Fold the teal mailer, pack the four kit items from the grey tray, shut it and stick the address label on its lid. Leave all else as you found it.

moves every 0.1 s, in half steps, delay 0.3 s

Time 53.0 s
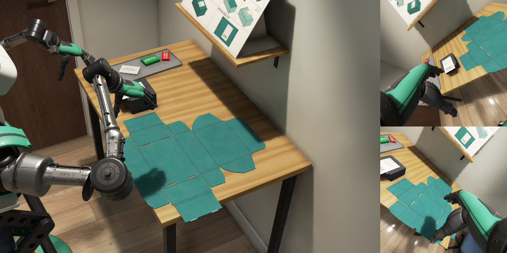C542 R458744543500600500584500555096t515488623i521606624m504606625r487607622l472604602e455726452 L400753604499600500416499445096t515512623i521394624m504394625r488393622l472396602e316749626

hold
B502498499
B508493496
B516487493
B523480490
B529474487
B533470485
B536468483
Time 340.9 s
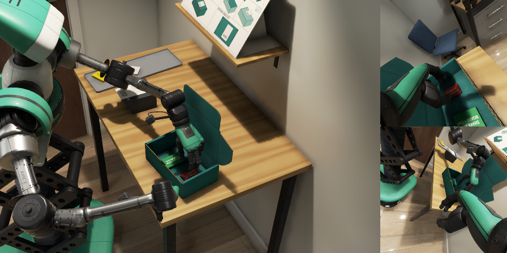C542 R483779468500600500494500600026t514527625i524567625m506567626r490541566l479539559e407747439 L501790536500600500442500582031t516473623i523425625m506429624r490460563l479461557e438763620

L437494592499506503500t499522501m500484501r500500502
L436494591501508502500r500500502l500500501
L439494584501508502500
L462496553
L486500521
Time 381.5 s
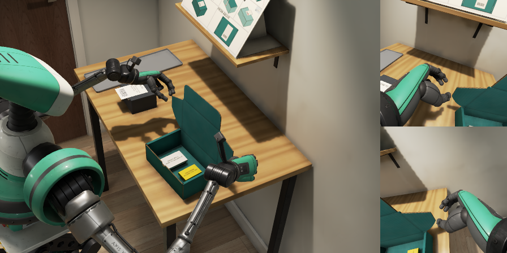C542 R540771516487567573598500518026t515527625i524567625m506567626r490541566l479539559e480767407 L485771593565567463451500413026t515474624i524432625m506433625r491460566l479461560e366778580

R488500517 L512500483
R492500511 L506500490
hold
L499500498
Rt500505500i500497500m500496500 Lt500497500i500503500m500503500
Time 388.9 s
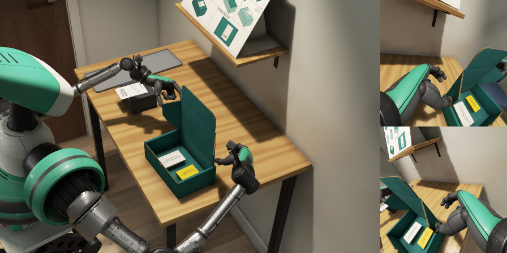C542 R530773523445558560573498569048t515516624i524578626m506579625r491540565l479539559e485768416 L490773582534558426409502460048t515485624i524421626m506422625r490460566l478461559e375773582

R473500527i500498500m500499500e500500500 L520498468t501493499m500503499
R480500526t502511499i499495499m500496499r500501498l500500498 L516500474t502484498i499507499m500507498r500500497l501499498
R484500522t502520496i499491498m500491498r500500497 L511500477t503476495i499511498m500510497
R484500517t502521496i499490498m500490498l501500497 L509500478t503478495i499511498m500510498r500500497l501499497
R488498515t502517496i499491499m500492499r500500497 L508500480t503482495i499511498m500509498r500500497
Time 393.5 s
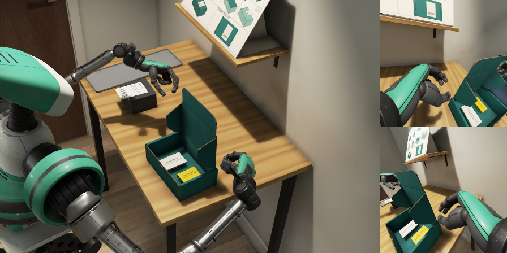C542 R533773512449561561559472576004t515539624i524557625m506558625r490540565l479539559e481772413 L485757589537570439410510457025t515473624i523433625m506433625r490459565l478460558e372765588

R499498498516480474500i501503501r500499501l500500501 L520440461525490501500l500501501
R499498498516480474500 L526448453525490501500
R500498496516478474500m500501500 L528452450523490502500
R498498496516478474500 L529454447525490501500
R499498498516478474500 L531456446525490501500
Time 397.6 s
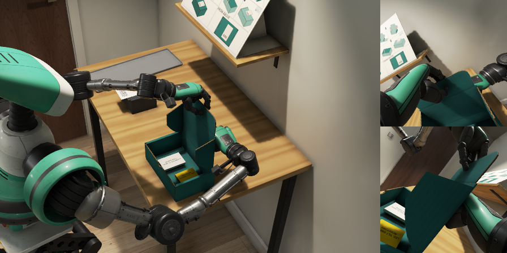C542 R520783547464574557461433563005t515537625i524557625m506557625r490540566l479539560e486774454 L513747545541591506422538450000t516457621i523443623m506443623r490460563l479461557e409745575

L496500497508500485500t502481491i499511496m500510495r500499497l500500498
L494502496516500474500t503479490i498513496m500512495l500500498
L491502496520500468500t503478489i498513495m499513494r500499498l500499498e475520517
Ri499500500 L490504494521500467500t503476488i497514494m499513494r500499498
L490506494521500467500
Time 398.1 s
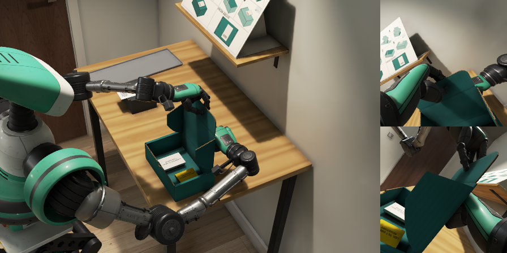C542 R520783547464574557461433563005t515537625i524557625m506557625r490540566l479539560e486774454 L513747545549586511426548453000t516457621i523444624m507444623r490459559l479461554e407748576

L490508494520500465500r500499498l500499499
L490510494520500465500
Ri501500500 L489512492523500466500e479526504
L489514492523500466500e481524503
L491514491522500464500e484526499
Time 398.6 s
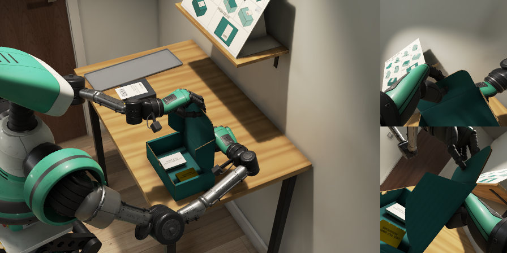C542 R520783547464574557461433563005t515537625i523556625m506557625r490540566l479539560e486774454 L511748544572565525445575465000t516457621i523444624m508445624r490458556l478459552e400755579

Ri501501501 L492516493522500464500e485526496
Ri501502501 L492518493520500465500e488524495
L489520492520500470500
L489522492516500474500
L489526492510500484500i498515494m497513493r499499499l500499499
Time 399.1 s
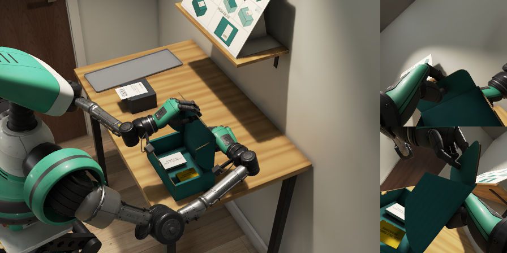C542 R520782547464574557461433563005t515537625i524556626m506557625r490540566l479539560e486774454 L508750542587535534470594481000t517457621i523443624m508445624r490458556l478459552e396761579

L489530492505500493500
Ri500501500 L491536491
L496540493t502479489m499515491
Ri500501499 L501542497
L504542498e501508493
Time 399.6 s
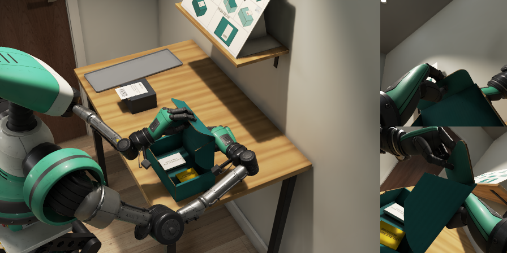C542 R519783547464574557461433563006t515537625i524557626m506557625r490540566l479539560e486774454 L504754539591520537483598489000t516455621i523443625m506443624r489457555l478458551e394765578

L504530500
Lt503475487i497512495m495515493
hold
hold
R493478490500506500500t499500499i500500501 L490518494499506503500t504480491i499509497m503513494
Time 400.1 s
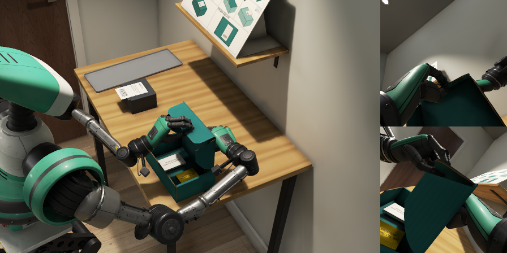C542 R519783547464574557461433563006t515537625i524557625m506557625r490540566l479539560e486774454 L503760539591519536484598489000t515458622i523445624m507444623r489457555l478458551e393767577

R486458480500512500500i500499501 L474530484499510503500t502493497i500503499m504505497
R482464478 L470536481497508504500t500501500i501500500m501500499
R485486483 L476540483t499500500m501502499
R486502489 L482540487496500506500t499501500i500501499m500503499
R487504493500500500500 L484538490496500509500m501504499
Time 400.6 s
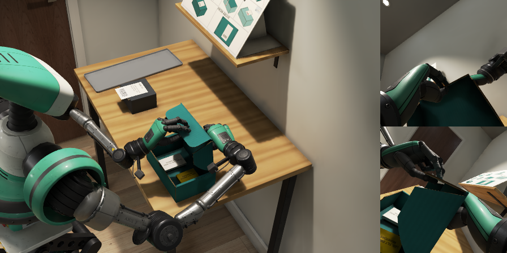C542 R517777544467574558464433565006t514537624i524557626m506557625r490540566l479539560e485777448 L499763536593518532484598491003t515459622i522442625m503439625r489457555l478458551e390768578

R487504491497500499500 L483538488493500513500t500501499i499499499m500503498e491508500
R485504492t501500501i500500499 L483536488492500515500t501504499i499499499m502505497r500501502l500501501
R485504492497500499500 L484534490492500515500t501511499i500491499m503501497r500502506l501503503
R485504492497500499500 L484534490493500517500t502508500i501493500m503505498r500501504l501502506
R487506491496498497500 L484532490491500518500t501511500i501491501m503501498r501503504l501502505
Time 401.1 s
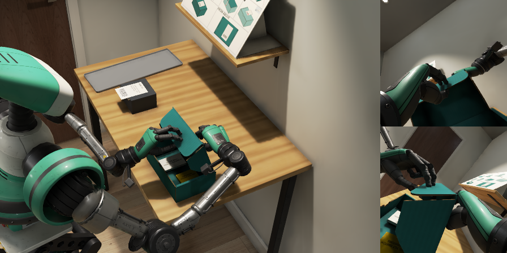C542 R513777542469575558464434566005t514537624i523557626m506557625r490540566l479539560e483779444 L493770532592524531479597488019t514467624i522438625m502429626r489457556l478458551e387771578

R487506491495498498500 L485530492491500518500t500506501i501496501m503500499r500501505l501500502
R486508494495500498500 L487532493489500519500t500503501l500500502
R486508494495500498500i501500501 L487530493489500519500i501499500m502499501r500499503l500500502
R486510494494498496500 L487530493489500519500r500500502
R488510495494498496500 L490528494491500518500i500499500l501500502e496502500
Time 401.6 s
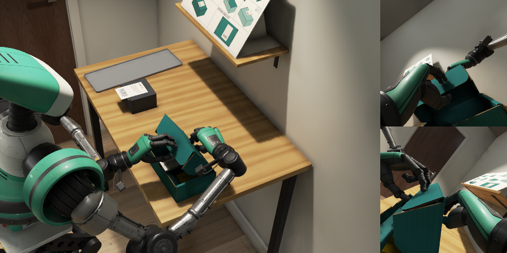C542 R509778540470578555463437568005t514537624i523557625m506557625r490540566l479539560e482780441 L487778529588538529466592481037t515480624i523429625m507427623r490460564l478461557e384774577

R492508497t503499500 L496520497495500512500m500498502r500500501
Rt504499500 Lm500497503
R499504498498500501500t505499500 Lm500496503
L504506504499500503500m500496503
Rt506498501i499500499 Lm499495503
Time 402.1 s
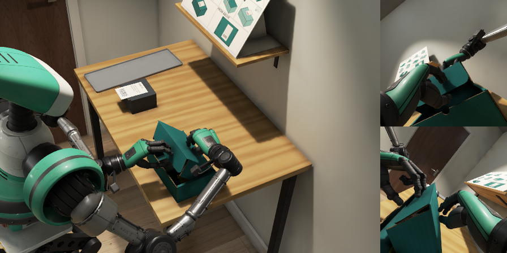C542 R507780538472580553461440570004t512538624i524557626m506557625r490540566l479539560e481781439 L484783527584548526457587476036t515479624i524428625m508428624r490460566l479461559e382775577

Rt506497501 L504508504498500505500t500501500i500499500m499494503
R496508497495500498500t507497501 L503520501495500512500m499493502
R495512494488500495500e507490487 L499532498489500519500m499493502
R492514493487500496500t507496502e508490485 L496534497490500521500
R489514496489500496500t507495502 L496528497491500518500m500493502
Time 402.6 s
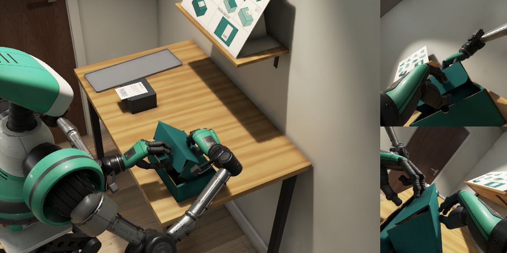C542 R507780538473581551461442571003t513539623i523557625m506557625r490540566l479539560e481780438 L483784526582551525454585475038t515480624i524427625m507427625r490460566l479461560e382775577

R489514496491500496500t507495502 L497526499492498515500m500493502
R489516496489498496500t507494502 L498524501494498514500
R489516496489498496500 L498526501495500512500m500493502
R490516498489500496500t507493502 L501524502m500492501
R495514498 L504518504m501493501
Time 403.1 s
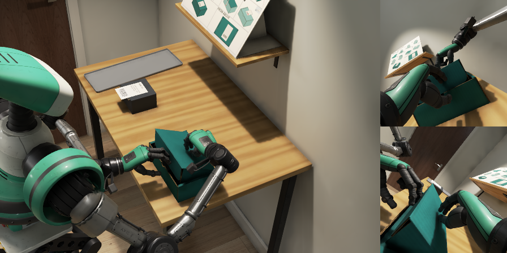C542 R505783537477587544458451576003t515539624i523557625m506557625r490540566l479539560e483779436 L481792524574564521443576468038t515480624i524427625m506426626r490460566l479461560e380777576

Rt506492502 L504508504499500503500
Rt506492502 L506502504m501492501
R497508499t506491502
Lm500492500
Rt506491502 L501500502500500500500t500499500m500499500
